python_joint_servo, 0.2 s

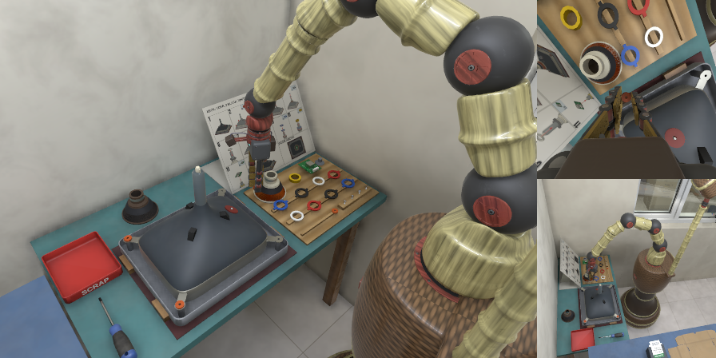R joints 8 30 34 84 0 32 122, 616 -79 101, 0 0 -100, -77 64 0, 18. Torso joints 227. Base. Camera 81 609 834, 45 -63 -63, -79 -61 5
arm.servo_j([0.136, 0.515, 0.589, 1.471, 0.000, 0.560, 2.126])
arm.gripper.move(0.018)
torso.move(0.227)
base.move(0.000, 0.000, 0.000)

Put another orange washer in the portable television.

arm.servo_j([0.090, 0.591, 0.532, 1.361, 0.009, 0.642, 2.297])
arm.gripper.move(0.016)
